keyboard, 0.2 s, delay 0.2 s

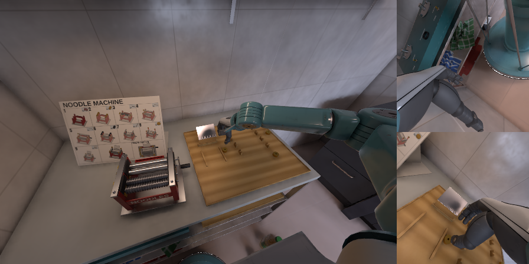R 117 436 425, 0 100 0, -24 0 97, 41, tips 15 19 124, 24 75 125, 6 75 125. L -308 749 -227, -14 89 -44, 6 -43 -90, 96, tips 15 12 123, 21 -106 124, 4 -106 125. Base. Head -17 43. Camera 1359, 0 69 73, 100 0 0

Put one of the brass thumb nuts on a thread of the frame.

R> d2 f16 w2 e1
